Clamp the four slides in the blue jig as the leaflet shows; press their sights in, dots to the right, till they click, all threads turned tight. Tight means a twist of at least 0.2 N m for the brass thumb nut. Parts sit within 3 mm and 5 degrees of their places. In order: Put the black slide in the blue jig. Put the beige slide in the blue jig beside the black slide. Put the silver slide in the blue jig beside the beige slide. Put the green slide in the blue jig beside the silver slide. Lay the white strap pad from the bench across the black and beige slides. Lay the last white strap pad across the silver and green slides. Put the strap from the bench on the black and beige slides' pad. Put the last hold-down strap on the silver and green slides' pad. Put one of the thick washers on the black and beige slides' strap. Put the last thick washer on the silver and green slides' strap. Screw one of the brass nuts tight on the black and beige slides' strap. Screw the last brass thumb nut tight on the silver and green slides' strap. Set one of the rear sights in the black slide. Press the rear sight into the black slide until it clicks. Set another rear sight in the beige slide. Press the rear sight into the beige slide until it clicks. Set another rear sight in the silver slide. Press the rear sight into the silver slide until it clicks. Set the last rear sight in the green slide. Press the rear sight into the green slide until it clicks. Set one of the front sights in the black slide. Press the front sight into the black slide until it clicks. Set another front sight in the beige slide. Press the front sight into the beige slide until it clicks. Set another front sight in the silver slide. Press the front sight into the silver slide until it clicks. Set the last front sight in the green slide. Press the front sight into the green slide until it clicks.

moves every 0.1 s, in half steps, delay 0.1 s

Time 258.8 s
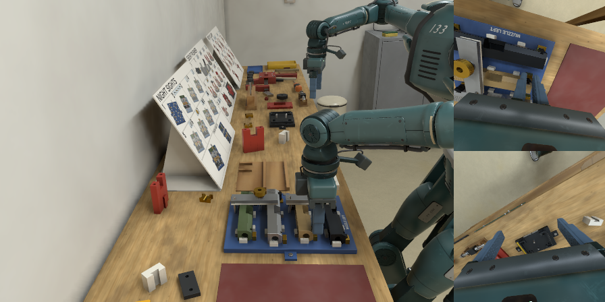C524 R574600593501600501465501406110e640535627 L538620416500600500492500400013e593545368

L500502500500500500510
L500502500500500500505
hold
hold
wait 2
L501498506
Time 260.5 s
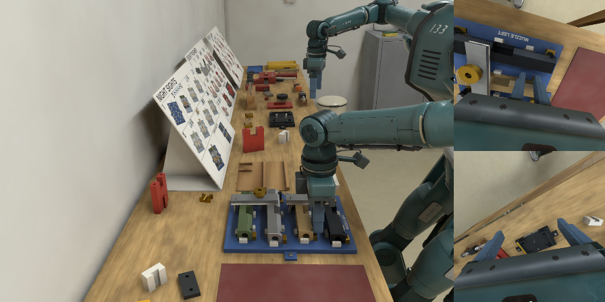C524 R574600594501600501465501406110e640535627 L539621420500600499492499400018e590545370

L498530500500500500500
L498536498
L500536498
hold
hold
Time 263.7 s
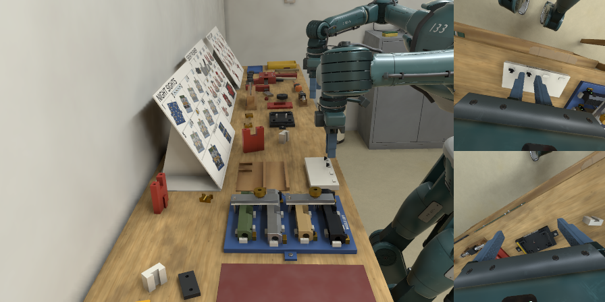C524 R574600593501600501465501406110e640535627 L563618497501600500492500400021e550542425

L500500500
hold
L500502498
L502512500
L502522500500502500500
L502526500
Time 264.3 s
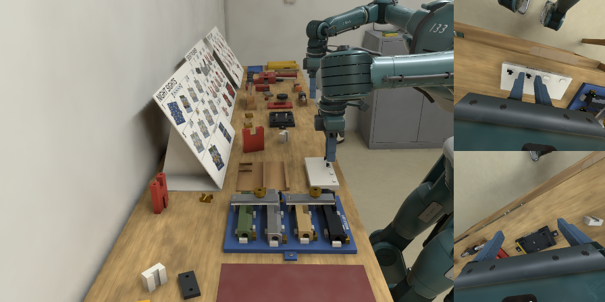C524 R574600593501600501465501406110e640535627 L564620497501600500492500400021e550544425

L500522500
L500512500
hold
hold
L500500500500500500497
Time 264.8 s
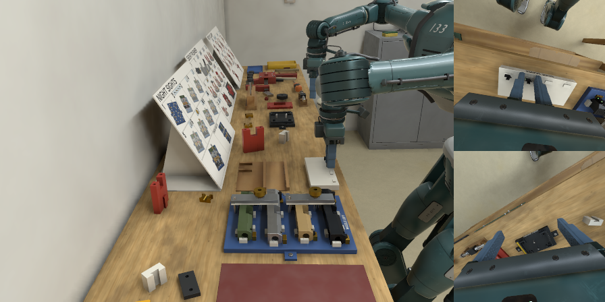C524 R574600593501600501465501406110e640535627 L564623497500600500491500400021e550545426

hold
L500500500500500500497
hold
L500500500500500500497
hold
L500500500500500500497
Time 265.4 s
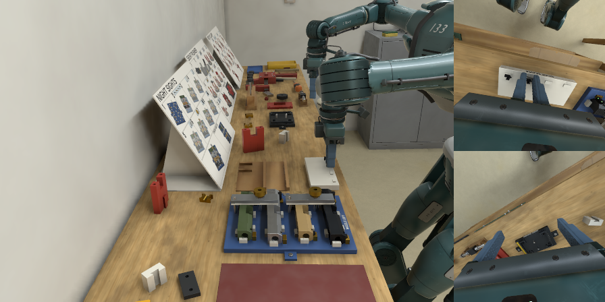C524 R574600593501600501465501406110e640535627 L564623497500600500491500400013e550545426

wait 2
L500478500
L497454496
L490434477502500500500
L478430455
L463452425504500499500
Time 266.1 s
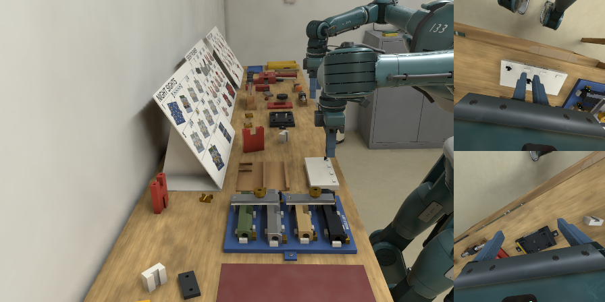C524 R574600593501600501465501406110e640535627 L560609490500600502491502400013e552539418

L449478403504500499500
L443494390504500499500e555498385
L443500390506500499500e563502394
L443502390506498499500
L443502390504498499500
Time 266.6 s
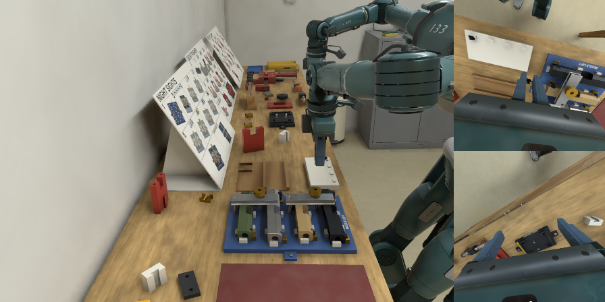C524 R574600593501600501465501406110e640534627 L547608464501600507492507401013e568539389

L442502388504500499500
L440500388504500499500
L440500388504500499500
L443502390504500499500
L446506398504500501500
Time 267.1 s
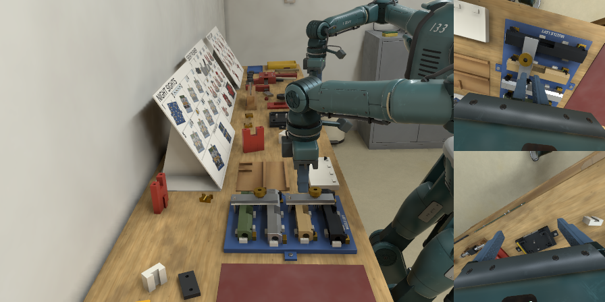C524 R574600593501600501465501406110e640535627 L531608433502599511492511401010e583542374

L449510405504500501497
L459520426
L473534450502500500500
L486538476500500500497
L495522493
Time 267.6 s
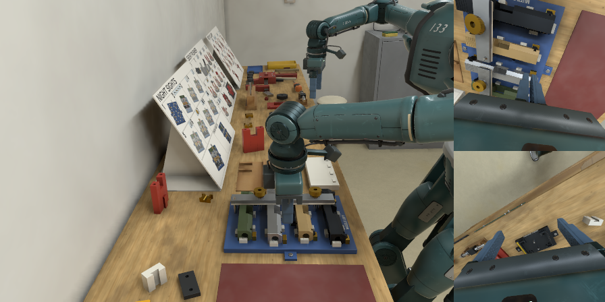C524 R574600593501600501465501406110e640534627 L522615415502599514492514401000e586545372

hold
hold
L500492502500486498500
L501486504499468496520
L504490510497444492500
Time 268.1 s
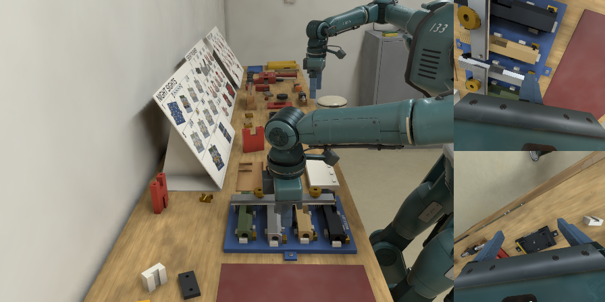C524 R574600593501600501465501406110e640534627 L522614416502599513503513401003e586545372

L504496513494422491500
L505500515494408489500
L505500515494400489500
L507500515494398489500
Re500500500 L505500515494398491500e493492505
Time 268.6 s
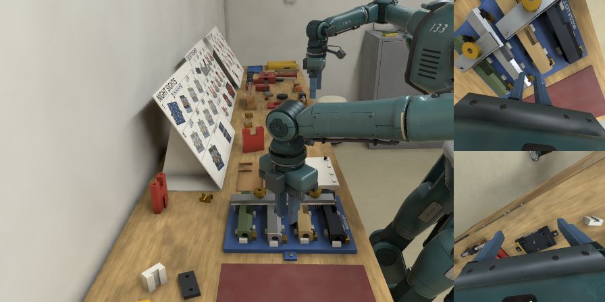C524 R574600593501600501465501406110e640534627 L524614420502600509577505436020e585545373

L505500515495398493500
L505500515495398493500
L505502515495398493500
L505500515495398493500
L507500515495398495500
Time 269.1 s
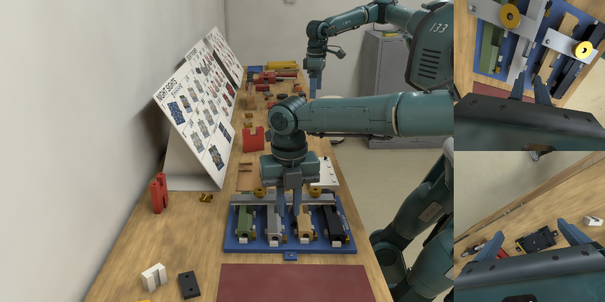C524 R574600593501600501465501406110e640534627 L525614424501600505594497533020e582544375

L507500515493398497500e493494507
L505500515493396497500e489494508
L503498516496398499500e491492508
L504500513496404499500
L504502511496414499500
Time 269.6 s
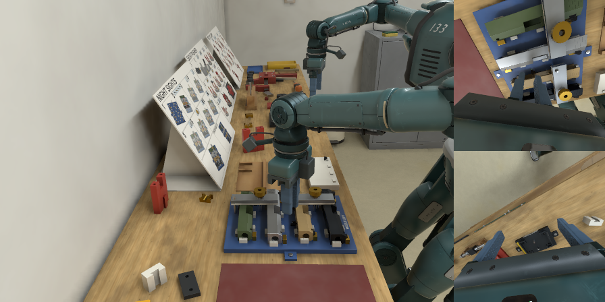C524 R574600593501600501465501406110e640535627 L526614428500600500531499595020e580543377

L504512510498438500500
L501520506498464500500
L500516502
L500506500500496500500
hold
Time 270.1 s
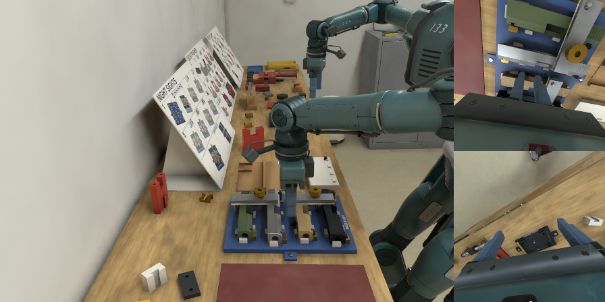C524 R574600593501600501465501406110e640535627 L526617429500600499508501600020e578544378

hold
L500504500500506500497
L500506500500512500500
L500510500500514500500
L498516500500512500500
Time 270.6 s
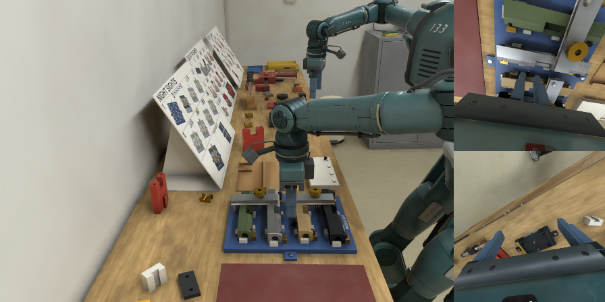C524 R574600593501600501465501406110e640535627 L527618429500600499516501599017e578544378

L498524500
L500526500
L502524500
L500518500
L500514500
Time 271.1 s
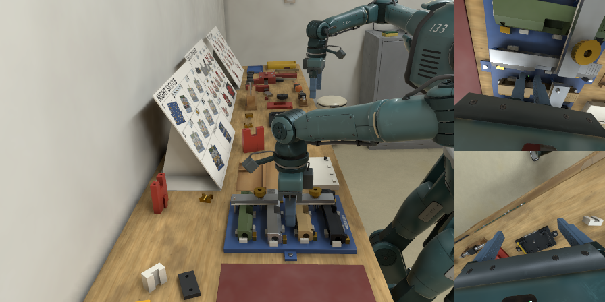C524 R574600593501600501465501406110e640535627 L526624429500600499517501598017e577546379

L502512500
L502508500
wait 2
L500502498
L500502498500502500497
hold
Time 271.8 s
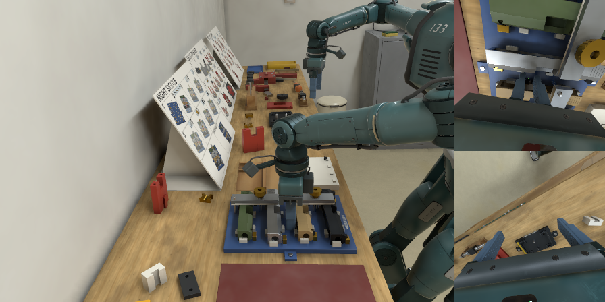C524 R574600593501600501465501406110e640535627 L527625429500600499518500598017e577547379

hold
hold
L500504500500498500496
hold
L500504500500500500497
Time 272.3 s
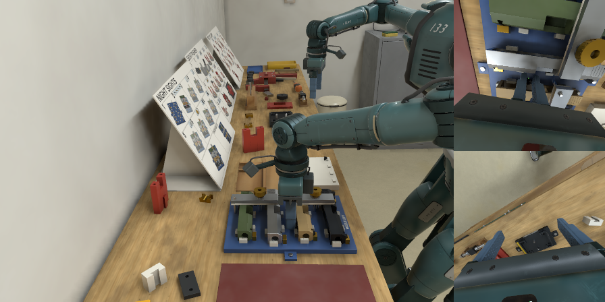C524 R574600593501600501465501406110e640535627 L527625429500600500517500598012e577547379

hold
L500504500500500500497
hold
hold
hold
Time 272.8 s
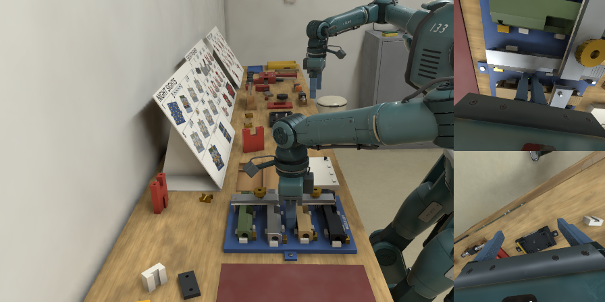C524 R574600593501600501465501406110e640535627 L527625429500600500518500598007e577547379

L498502500500496500500
L498502500500492500500
L496500501500492500500
L496500499500492500500
L496498499500492500500
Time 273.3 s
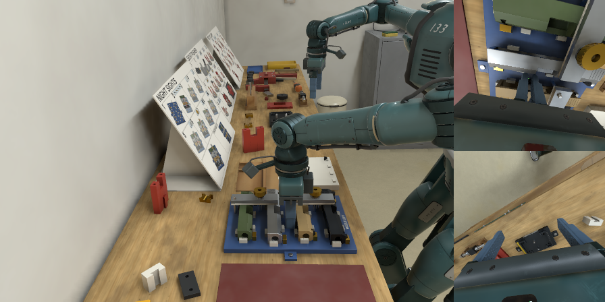C524 R574600593501600501465501406110e640535627 L526625429500600500511500599007e577547379

L496494501500492502500
L498480502
L500466500500498500500
L500460500
L500466500
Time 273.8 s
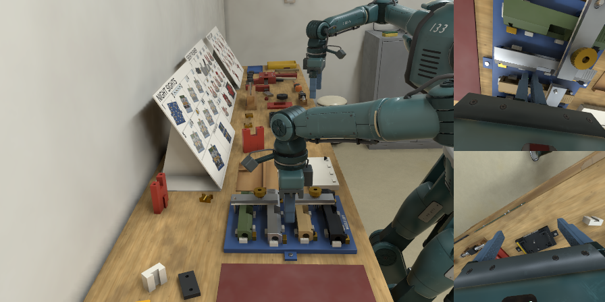C524 R574600593501600501465501406110e640535627 L526619429500600500508500600007e578545378

L500478500
hold
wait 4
L500502502
hold
hold
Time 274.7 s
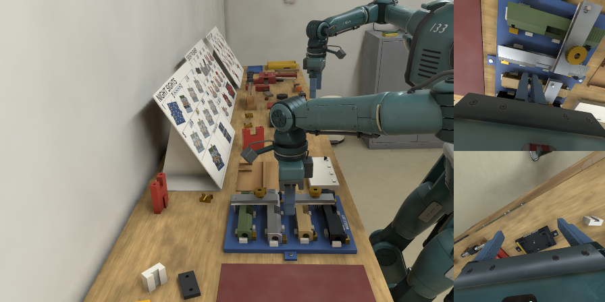C524 R574600593501600501465501406110e640535627 L526617429500600500508500600007e578545378

hold
L499482504500504500500
L496468511500512500500e495484505
L497472527500532500500
L501488540500550500500
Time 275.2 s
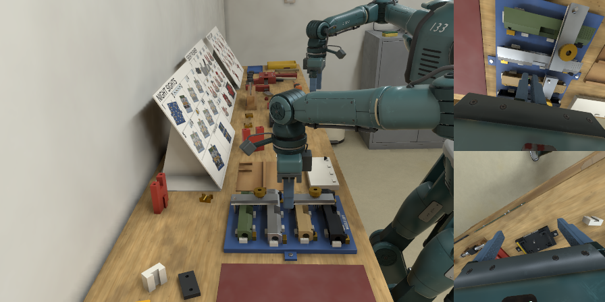C524 R574600593501600501465501406110e640534627 L525612432500600500519500598007e577542379

L502498548500558500500
L503500550500560500500
L503500550500562500500
L503500550500562500500
L503500550500560500500e474494529
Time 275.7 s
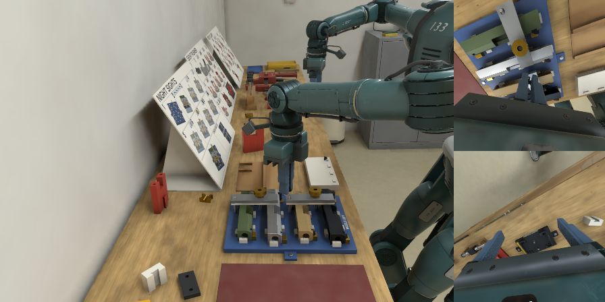C524 R574600593501600501465501406110e640534627 L526612446500600500569500573007e570543386

L503500550500560500500e473492533
L502500548500560500500e475492533
L502500548500562500500e477498530
L500500549502562500500
L502504548502560500500
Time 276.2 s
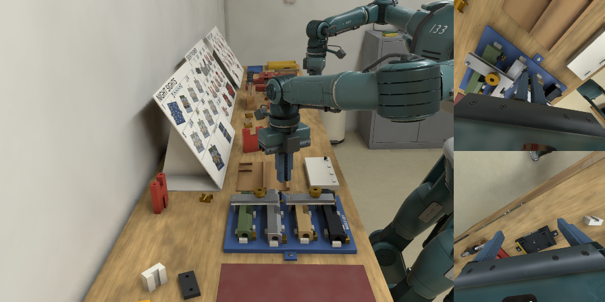C524 R574600593501600501465501406110e640535627 L526612460500600500598500518007e563541395

L502504548500560500500
L502504548500562502500
L502506546500562500500
L502508544500560500500
L502506544500560500500
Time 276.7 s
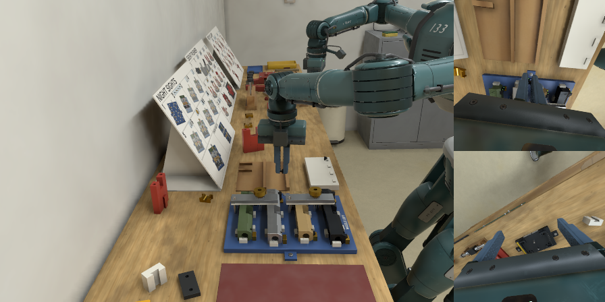C524 R574600593501600501465501406110e640535627 L527614473500600500593500463007e557543404

L502506544500560500500e482500540
L502508544500562500500e484496539
L502510544500562500500
L502508544500562500500
L500506545500560500500
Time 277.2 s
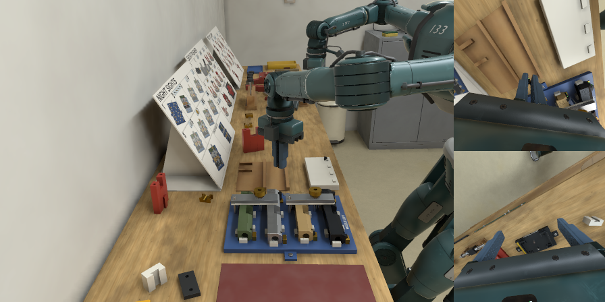C524 R574600594501600501465501406110e640535627 L527616484500600500562500422007e553543415

L502508544500560502500
L502508544500562502500
L502508544500562500500
L501508542500560500500
L500518536500550500500
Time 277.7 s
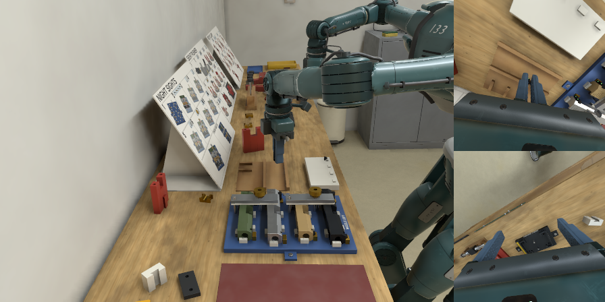C524 R574600593501600501465501406110e640535627 L528618496500600500510500401007e550546426

L501528528500538500500
L501536516500522500500
L499532506
L500522500
hold
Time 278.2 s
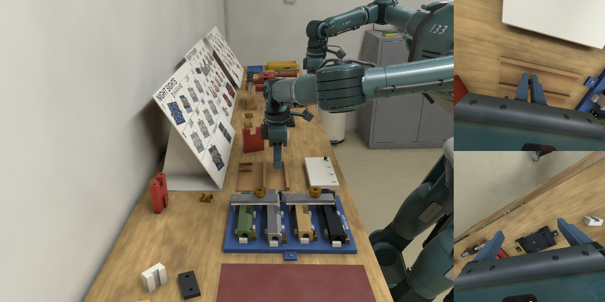C524 R574600593501600501465501406110e640535627 L528625500500600500492500400007e550550430

hold
hold
L500504500
L500510500
L502512500
L500510500
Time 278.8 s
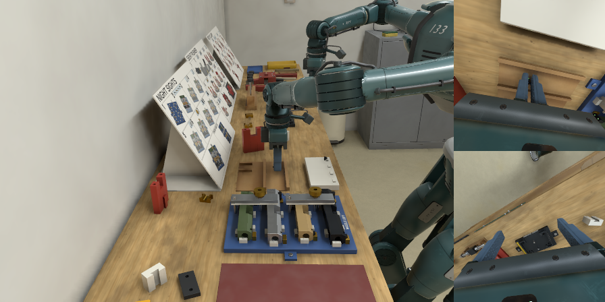C524 R574600593501600501465501406110e640535627 L528627500500600500492500400007e550551430

L500506500
hold
hold
L500500500500500498513
hold
L500500500500500500500
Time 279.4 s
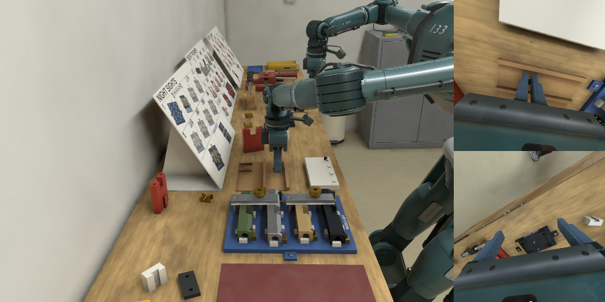C524 R574600593501600501465501406110e640535627 L528628500500600500492500400017e550551431

hold
L500496500
L500484500
L500472500
L500478500
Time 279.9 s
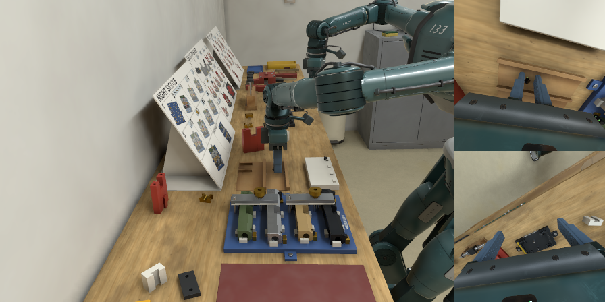C524 R574600593501600501465501406110e640535627 L528625500500600500492500400020e550550430

hold
hold
hold
L500488500506492499500
L500478502511480496500
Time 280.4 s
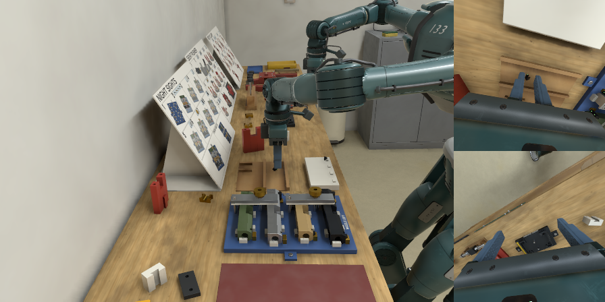C524 R574600594501600501465501406110e640535627 L528623500500600502494502400020e550549429

L498484502525462490500
L499498504535444482500e512516441
L499504504540434475500
L499502506542434471500
L499502504539436465500
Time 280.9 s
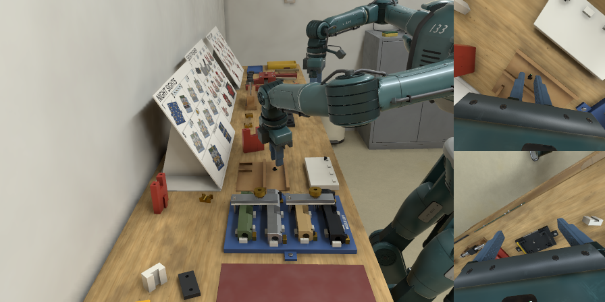C524 R574600593501600501465501406110e640535627 L527621501509594534545527415020e553554415

L499502504538438459500
L497500505537442453500
L496498503536444449500
L496498503533450446500
L496500503531458446500
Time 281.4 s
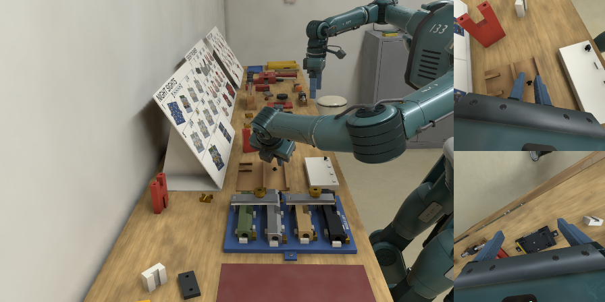C524 R574600593501600501465501406110e640535627 L526621501518567572593513465020e560566404

L498506500523470459500
L498512500514482475500
L500510500506492487500
hold
hold
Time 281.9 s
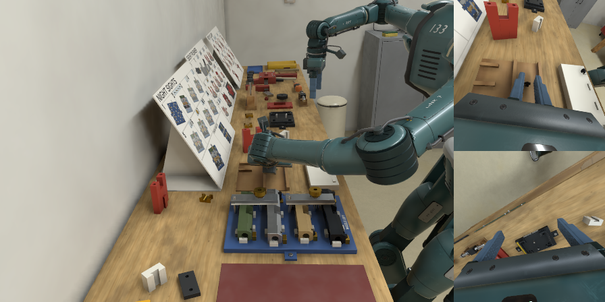C524 R574600593501600501465501406110e640535627 L526623501519557580597499477020e563572403

L500500500
hold
L498508502500500502500
L498514502
L500516500500498502500
L500512500
hold
